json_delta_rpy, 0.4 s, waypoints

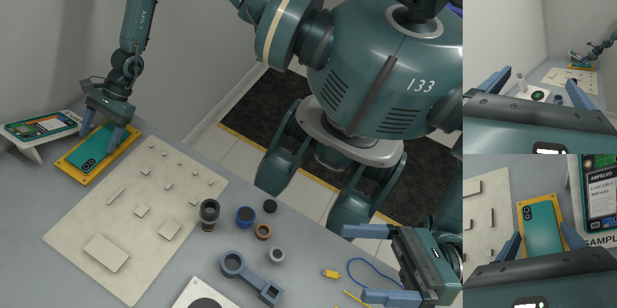R 358 -525 43, 67 -1 -74, -1 -100 0, 79. L 402 103 277, 49 -87 -7, -83 -44 -36, 110. Base. Camera 681 -13 773, -54 -24 -81, -53 84 11

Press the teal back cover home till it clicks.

{"right": {"position": {"x": 0.0, "y": 0.0, "z": -0.4}, "rotation": {"roll": 0.0, "pitch": 0.1, "yaw": 0.0}, "grip": 0.36}, "left": {"position": {"x": 0.1, "y": -0.1, "z": -0.1}}, "base": {"forward": -0.2, "left": 0.0, "turn_left": 0.0}}
